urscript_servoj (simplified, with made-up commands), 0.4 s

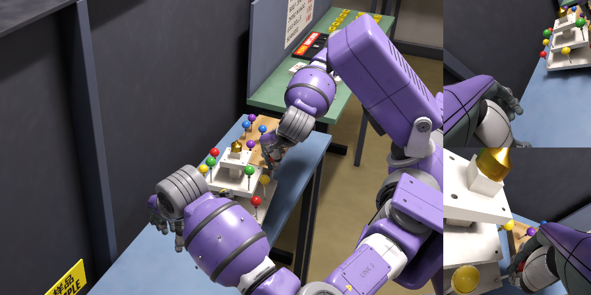R joints 149 25 -107 123 83 -104 124, 448 -97 113, -11 -16 -98, 82 -57 0, 0, tips 15 43 123, 23 52 125, 6 53 125, -10 41 61. L joints 142 81 -83 98 109 -79 -20, 489 360 216, 0 0 -100, -77 64 0, 42, tips 15 -18 124, 24 -75 126, 6 -75 126, -10 -41 66. Torso joints 299. Camera 50 1063 980, 36 -75 -55, -90 -44 2
right: servoj([2.6044, 0.4327, -1.8624, 2.1449, 1.4424, -1.8171, 2.1652])
right: rq_move(255)
right: set_thumb([0.015, 0.043, 0.123])
right: set_index([0.023, 0.052, 0.125])
right: set_middle([0.006, 0.053, 0.125])
right: set_ring([-0.010, 0.041, 0.061])
left: servoj([2.4801, 1.4103, -1.4495, 1.7118, 1.9100, -1.3757, -0.3434])
left: rq_move(144)
left: set_thumb([0.015, -0.018, 0.124])
left: set_index([0.024, -0.075, 0.126])
left: set_middle([0.006, -0.075, 0.126])
left: set_ring([-0.010, -0.041, 0.066])
set_torso([0.299])

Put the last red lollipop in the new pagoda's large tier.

right: servoj([2.5921, 0.4309, -1.8715, 2.1489, 1.4283, -1.8123, 2.1748])
right: set_thumb([0.015, 0.044, 0.123])
right: set_index([0.023, 0.051, 0.124])
right: set_middle([0.006, 0.051, 0.124])
left: rq_move(143)
left: set_index([0.024, -0.076, 0.126])
left: set_ring([-0.010, -0.041, 0.065])
